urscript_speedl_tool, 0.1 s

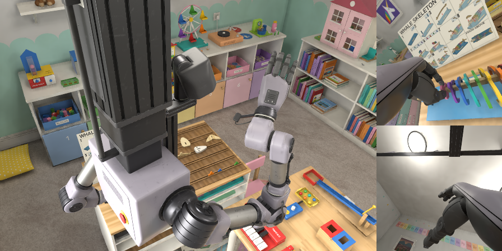R 276 479 846, 39 -4 92, 0 -100 -4, 96, tips 15 -12 123, 26 105 124, 5 106 125, -16 106 122, -40 102 103. L -281 1276 1061, -3 100 5, 68 6 -73, 4, tips 15 -32 124, 21 -57 126, 5 -45 62, -12 -43 56, -28 -40 51. Base. Camera 1388, 1 64 77, 100 -2 0

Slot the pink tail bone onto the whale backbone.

speedl(in_tool([0.000, 0.000, 0.000, 0.00, 0.00, 0.00]), a=5) # right
rq_move(0) # right
set_thumb([0.000, 0.000, 0.000]) # right
set_index([0.000, 0.000, 0.000]) # right
set_middle([0.000, 0.000, 0.000]) # right
set_ring([0.000, 0.000, 0.000]) # right
set_little([0.000, 0.000, 0.000]) # right
speedl(in_tool([0.000, 0.000, 0.000, 0.00, 0.00, 0.00]), a=5) # left
rq_move(222) # left
set_thumb([0.000, 0.043, 0.000]) # left
set_index([0.010, -0.062, 0.001]) # left
set_middle([0.000, 0.006, 0.022]) # left
set_ring([-0.001, 0.010, 0.031]) # left
set_little([-0.002, 0.011, 0.021]) # left
set_base([0.000, 0.000, 0.00])
